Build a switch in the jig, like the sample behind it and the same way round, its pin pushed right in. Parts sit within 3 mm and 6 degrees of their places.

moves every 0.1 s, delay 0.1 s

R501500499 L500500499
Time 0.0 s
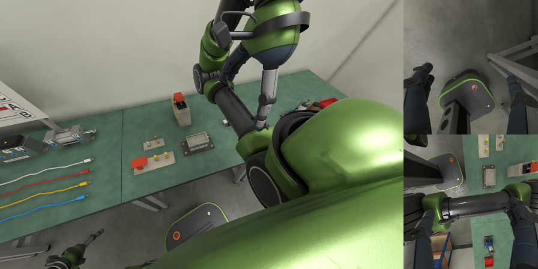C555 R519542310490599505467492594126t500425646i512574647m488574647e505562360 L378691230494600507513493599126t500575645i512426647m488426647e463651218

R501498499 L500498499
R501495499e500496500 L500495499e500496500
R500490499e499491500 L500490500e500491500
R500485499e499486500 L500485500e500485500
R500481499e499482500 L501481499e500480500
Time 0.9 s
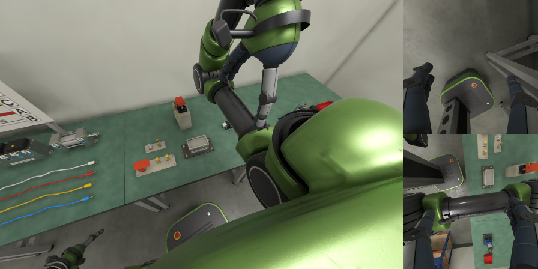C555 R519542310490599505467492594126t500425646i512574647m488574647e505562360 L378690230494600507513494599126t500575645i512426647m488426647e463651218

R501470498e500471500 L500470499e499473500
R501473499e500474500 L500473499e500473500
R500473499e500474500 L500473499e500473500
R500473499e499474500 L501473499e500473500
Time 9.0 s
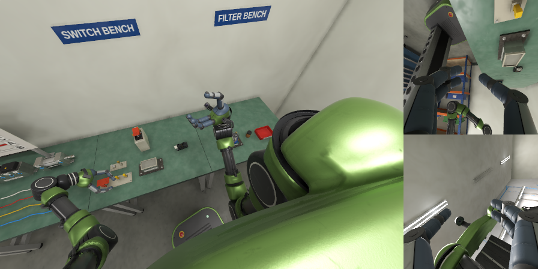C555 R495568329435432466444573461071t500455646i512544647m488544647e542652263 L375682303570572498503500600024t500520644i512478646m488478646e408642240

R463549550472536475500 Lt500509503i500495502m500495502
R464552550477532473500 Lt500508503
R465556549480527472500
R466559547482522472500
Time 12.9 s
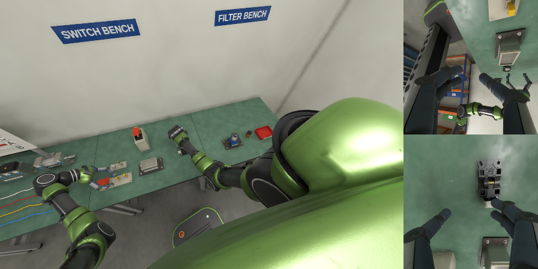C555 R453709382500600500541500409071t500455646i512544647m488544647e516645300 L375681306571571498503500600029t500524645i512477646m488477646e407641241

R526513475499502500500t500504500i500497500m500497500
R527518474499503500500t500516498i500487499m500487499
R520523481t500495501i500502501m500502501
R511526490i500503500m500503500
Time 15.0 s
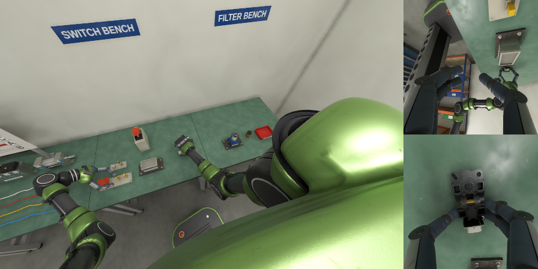C555 R462722374500600499539499408043t500471644i512532646m488531646e523649292 L375681306571571498503500600029t500524645i512477646m488477646e407641241

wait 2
R500490499
R499480498
R490468494
R480462489500501500500
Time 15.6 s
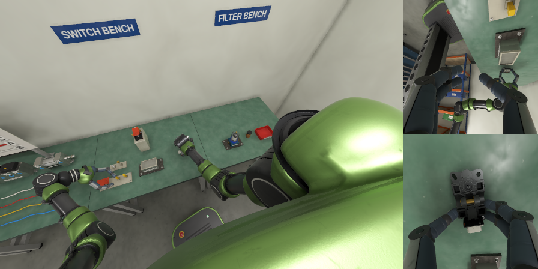C555 R462719373500600499539499408043t500471644i512531646m488531646e524649292 L375681306571571498503500600029t500524645i512477646m488477646e407641241

R466460482500502500500
R456463477500503501500
R449469473500503501500
R447474471500503501500
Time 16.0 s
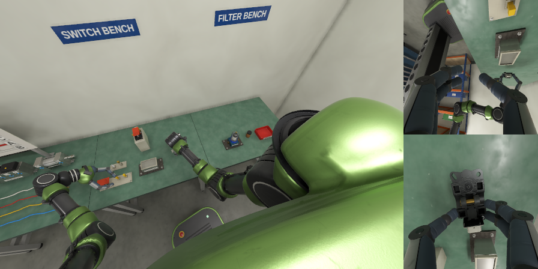C555 R450706368499600500537500407043t500471644i512531646m488531646e521648291 L375681306571571498503500600029t500524645i512477646m488477646e407641241

R445477470500503501500
R444480469500504501500
R443483469500504502500
R443486469500504502500
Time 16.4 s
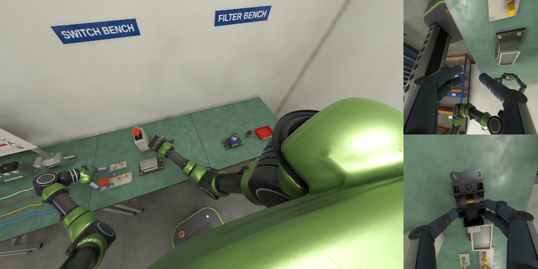C555 R431699357498600500533500406043t500471644i512531646m488531646e512646292 L375681306571571498503500600029t500524645i512477646m488477646e407641241

R443490469500503501500
R443495470500503501500
R448505472
R457514476500502501500
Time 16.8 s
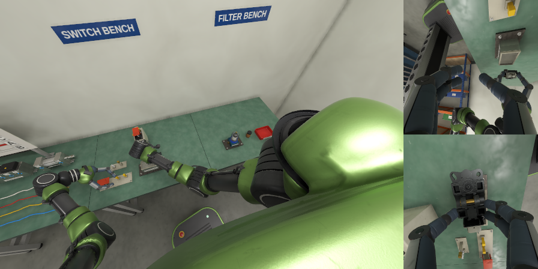C555 R412696347497600500529501404043t500471644i512531646m488531646e499640293 L375681306571571498503500600029t500524645i512477646m488477646e408641241

R473521484
R487522492
R498517497
R501508499
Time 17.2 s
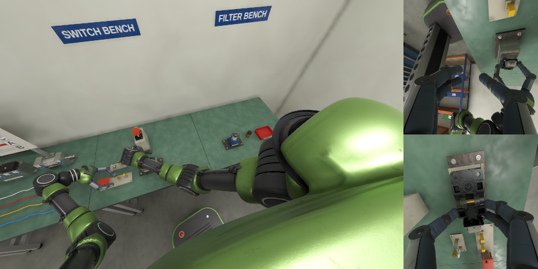C555 R402703342497600500528501404043t500471644i512531646m488531646e489634293 L376681306571571498503500600029t500524645i512477646m488477646e408641241

hold
hold
hold
hold
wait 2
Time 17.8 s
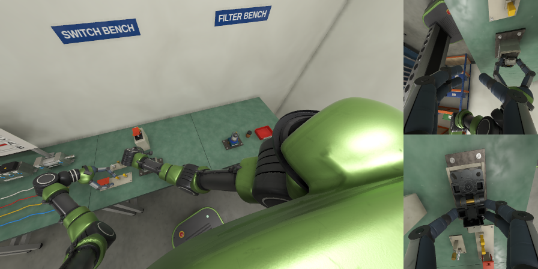C555 R402704342496600500528501404043t500471644i512531646m488531646e489634293 L376681306571571498503500600029t500524645i512477646m488477646e408641241

hold
R502498500
R502497501501500501500
R502498502
R502500502
R502503501
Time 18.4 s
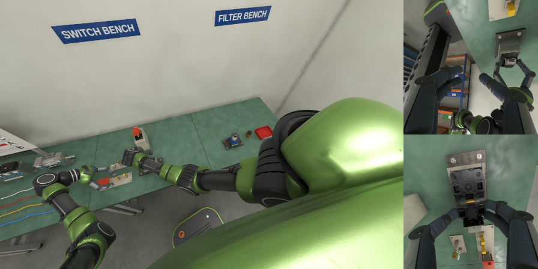C555 R402704342496600500528502404043t500471644i512531646m488531646e489634293 L376681306571571498503500600029t500524645i512477646m488477646e408641241

R502504500
R502504499499500500500
R502503499499500499500
R502503499498500497500
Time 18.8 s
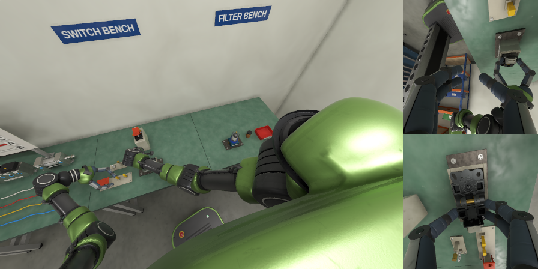C555 R402705343496600500528502404043t500471644i512531646m488531646e489634293 L376681306571571498503500600029t500524645i512477646m488477646e408641241

R501504500497500495500t500528490i500472491m500473491
R501504501497500495500
R501503501497500497500
hold
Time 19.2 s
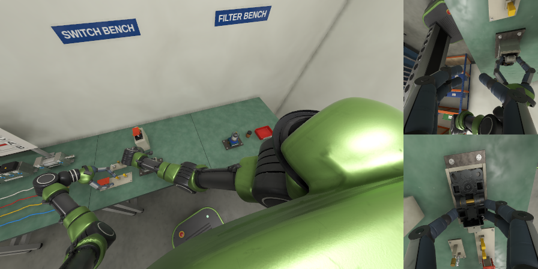C555 R402707343500600497528497404043t500471644i512531646m488531646e486631295 L376681306571571498503500600029t500524645i512477646m488477646e408641241

hold
hold
R502502500500500499500t500522493i500479494m500480494
R502501500t500507499i500493499m500493499
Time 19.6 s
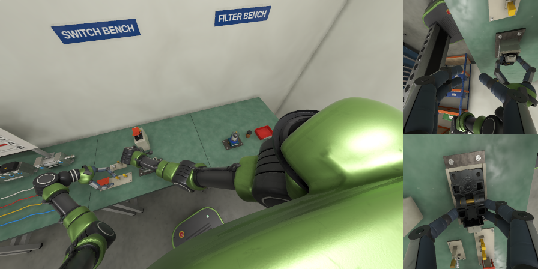C555 R402707343501600496528496404043t500471644i512531646m488531646e484630295 L375681306571571498503500600029t500524645i512477646m488477646e407641241

Rt500499500i500501500m500501500
Rt500498500i500502500m500502500
Rt500497500i500503500m500503500
Rt500496500i500503500m500504500
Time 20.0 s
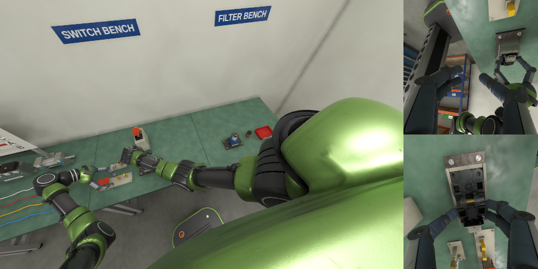C555 R402707343502600496528495404048t500469644i512534647m488533646e484630295 L376681306571571498503500600029t500524645i512477646m488477646e408641241

Rt500494501i500504500m500505501
Rt500494501i500502500m500505501
Rt500496501
R501493500m500501500 L501503501503503504500t500499500i500501500m500501500
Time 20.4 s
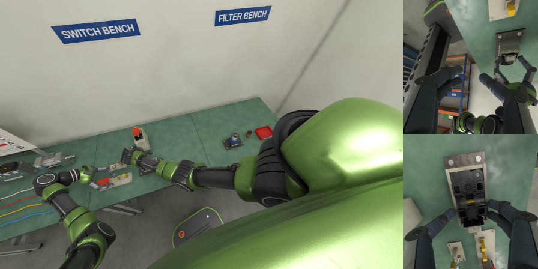C555 R402707343502600496528495404058t500463645i512537647m488537647e484630295 L376681306571571498503500600029t500524645i512477646m488477646e408641241

R501481500 L501509505508510512500t500491497i500506498m500506498
R507468502500502505500m500499500 L501515508512518520500t500497500i500503500m500503500
R517459506500506512500 L501516510516523526500t500493498i500505499m500505499
R531457511500510521500 L502516510518526529500t500502501i500498501m500498501
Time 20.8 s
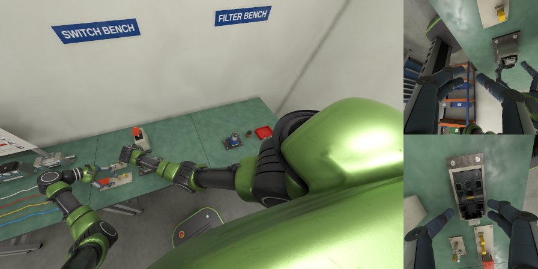C555 R403701343500600496527496404059t500461646i512537647m488538647e486632295 L375685308560580496516493598021t500519644i512481646m488481646e410641241

R547463517500515532500 L503516509519528531500t500495499i500503499m500503499
R561472522500519540500t500506500i500494500m500494500 L503516508520530533500t500503502i500499501m500499501
R570480526500522546500t500512500i500488500m500488500 L502516507521531534500t500496499i500504499m500504499
R572484527500522547500t500512500i500488500m500488500 L502515506521531534500t500503501i500500501m500500501
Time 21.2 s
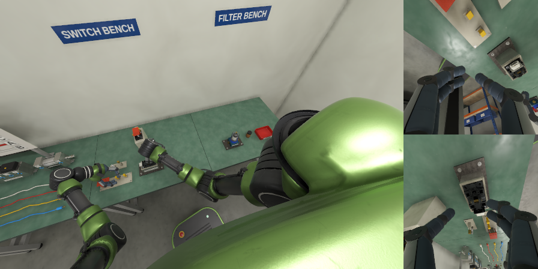C555 R417689349464593499510503401053t500464646i512535647m488535647e509645289 L375691311527596502551484585018t500517645i512482646m488482646e416644240

R569486526501521544500t500502500i500498500m500498500 L502515506521531534500
R563487523501518537500t500511497i500491498m500491498 L501516505521531534500
R550488519501513527500t500504500i500496500m500496500 L500517506521531534500
R536490514500509518500t500512497i500491498m500490498 L500518506521531534500
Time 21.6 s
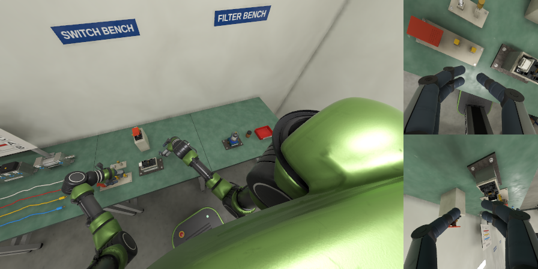C555 R438684358426566512486502401032t500475645i512525646m488525646e536652275 L373697313492597522582494557020t500519645i512482647m488482647e425649233

R520493508t500498501i500501501m500500501 L500518506522531534500
Rt500498501i500501501 L499519507522531534500
Rm500503501 L498521508522531534500
L497523510520529533500
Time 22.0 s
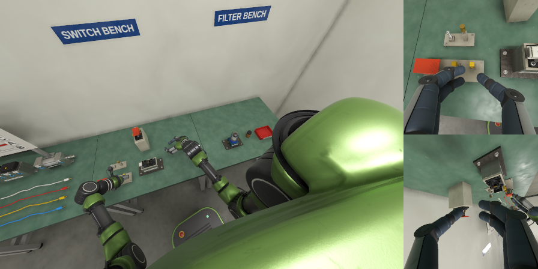C555 R445682362420557516481500402028t500477645i512523647m488522647e542652269 L372703317470580552595519526020t500519645i512482647m488482647e435651225

L497523511516524527500
L497521511511517519500
L498513507506509510500
hold
